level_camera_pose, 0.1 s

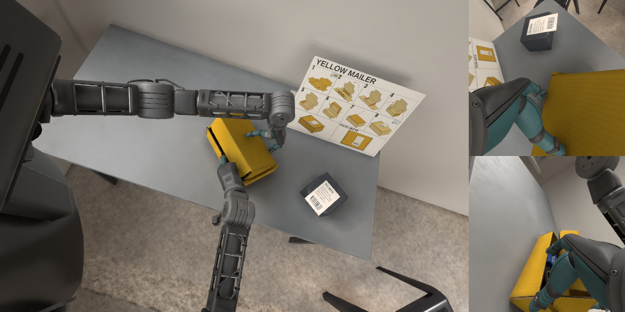R 107 825 228, 35 88 32, -48 -12 87, 96, tips 16 -12 123, 24 102 126, 7 106 125, -10 40 66. L 207 808 352, -49 87 12, -84 -50 21, 96, tips 17 13 122, 24 -106 124, 6 -107 126, -10 -40 66. Base. Camera 913, 13 93 34, 99 -14 0
R527706307535588532452488587096t500500500i500500500m500500500r500500500 L552702338451587512416450521096t500500500i500500500m500500500r500500500 B500500500

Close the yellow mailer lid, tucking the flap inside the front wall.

R529703307538586534452487587096i501505498m499500500 Lt503500500i500501500
